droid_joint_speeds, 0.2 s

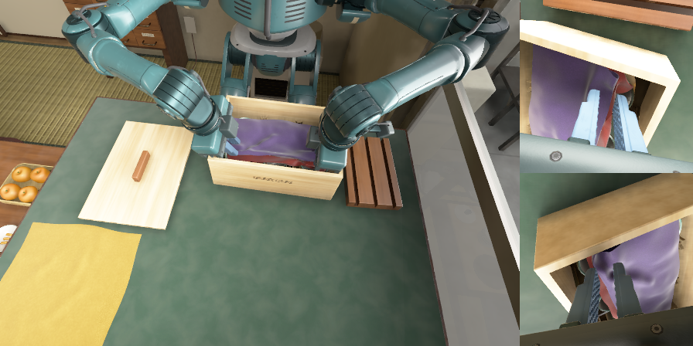R joints 85 25 -79 83 -73 91 -26, 463 -38 842, -26 31 -92, -96 3 28, 17. L joints 98 33 -96 85 -69 97 -39, 465 154 842, -28 -4 -96, 96 -2 -28, 17. Torso joints 236. Base. Camera 828 57 1342, -52 -5 -85, -12 99 2

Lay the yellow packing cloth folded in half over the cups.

[0.06, 0.04, 0.04, 0.07, -0.01, 0.00, 0.02, 0.82, 0.06, 0.03, 0.04, 0.03, -0.01, 0.02, 0.02, 0.82, 0.000, 0.000, 0.000, 0.00]
